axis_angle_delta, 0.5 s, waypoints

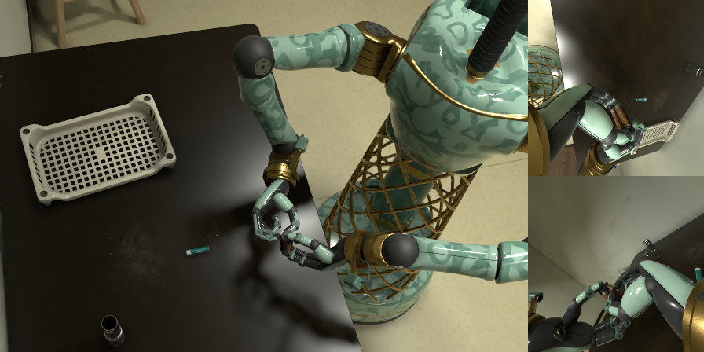R 427 -143 149, 53 85 5, 85 -53 -6, 2, tips 15 30 90, 16 51 91, 5 38 53. L 429 -132 142, 15 -99 -8, 2 -8 100, 49, tips 13 -9 105, 18 -70 105, 4 -70 105. Camera 872 -25 1172, -45 -18 -87, -51 86 9

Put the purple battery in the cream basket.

right position: 0.0 0.1 0.0; rotation: -0.04 0.14 -0.99 3.6; gripper: 0.0; thumb: 0.0 0.7 -0.3; index: 0.1 -0.8 -0.4; middle: 0.0 0.0 0.0
left position: 0.0 0.0 0.0; rotation: 0.73 -0.33 0.60 0.1; gripper: 3.4; thumb: 0.2 -3.2 -0.8; index: -0.1 2.2 -0.4; middle: -0.1 1.4 -0.3
